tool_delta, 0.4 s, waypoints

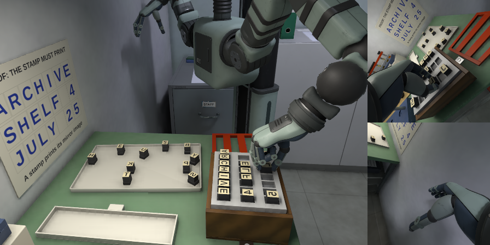R -135 175 1070, 0 100 0, -93 0 -36, 81, tips 13 -10 103, 18 89 104, 3 90 105, -11 90 102. L 148 335 433, -1 100 -2, 99 0 -14, 6, tips 13 -26 104, 13 -53 105, 5 -37 53, -9 -36 47. Base. Camera 425, -2 47 88, 100 5 0

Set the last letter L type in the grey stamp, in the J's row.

R501501499500500500500 L500500498500501499505t500504500i500496500m500500500r500501501 B499500500
